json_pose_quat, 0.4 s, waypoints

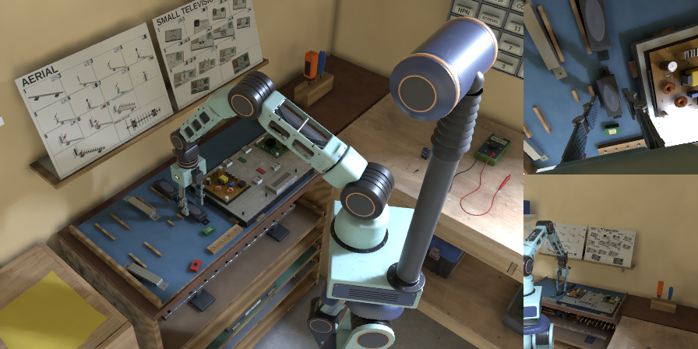R 546 -233 54, 0 0 -100, -56 -83 -1, 52. Base. Camera 173 936 1299, 9 -73 -68, -99 -14 1
{"arm": {"position": [0.546, -0.233, 0.054], "rotation": [0.003, -0.956, 0.292, -0.001], "gripper": 0.052}, "base": [0.000, 0.000, 0.000]}

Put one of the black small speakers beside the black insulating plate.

{"arm": {"position": [0.545, -0.233, 0.040], "rotation": [0.002, -0.956, 0.292, -0.003]}}
